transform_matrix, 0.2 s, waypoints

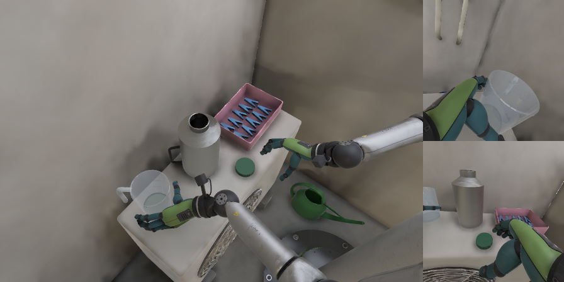R 423 39 103, 24 48 -84, 96 -24 14, 83, tips 15 -2 124, 21 96 125, 4 96 125, -13 96 122, -28 97 106. L 597 373 80, 87 5 -49, 5 -100 -1, 96, tips 15 26 115, 21 -119 116, 4 -120 117, -13 -120 113, -28 -114 95. Camera 256 493 908, 38 -39 -84, -70 -71 1
right matrix: 0.134 0.962 0.239 0.423 0.845 -0.237 0.479 0.039 0.517 0.138 -0.845 0.103; gripper: 0.083; thumb: 0.015 -0.002 0.124; index: 0.021 0.096 0.125; middle: 0.004 0.096 0.125; ring: -0.013 0.096 0.122; little: -0.028 0.097 0.106
left matrix: 0.487 0.054 0.872 0.597 0.020 -0.998 0.051 0.373 0.873 -0.007 -0.487 0.080; gripper: 0.096; thumb: 0.015 0.026 0.115; index: 0.021 -0.119 0.116; middle: 0.004 -0.120 0.117; ring: -0.013 -0.120 0.113; little: -0.028 -0.114 0.095

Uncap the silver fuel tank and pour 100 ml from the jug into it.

right matrix: 0.134 0.962 0.239 0.422 0.845 -0.237 0.479 0.039 0.517 0.138 -0.845 0.103; thumb: 0.015 -0.003 0.124; little: -0.028 0.096 0.106
left matrix: 0.487 0.054 0.872 0.593 0.020 -0.998 0.051 0.373 0.873 -0.007 -0.487 0.081; thumb: 0.015 0.028 0.114; index: 0.021 -0.120 0.115; middle: 0.004 -0.122 0.115; ring: -0.013 -0.122 0.112; little: -0.028 -0.117 0.092
